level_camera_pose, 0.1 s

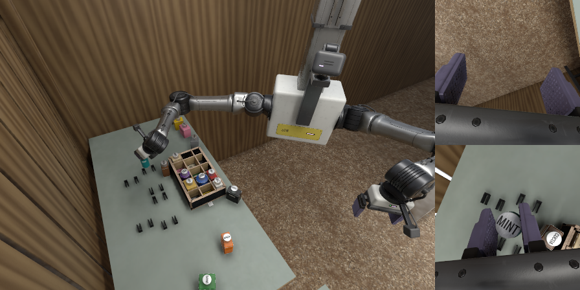R -347 751 721, -60 71 35, 51 0 86, 30. L 479 627 347, 0 100 0, -97 0 23, 94. Camera 961, 0 70 72, 100 0 0
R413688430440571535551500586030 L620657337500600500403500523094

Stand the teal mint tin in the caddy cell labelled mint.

R415688431440571536552500585000
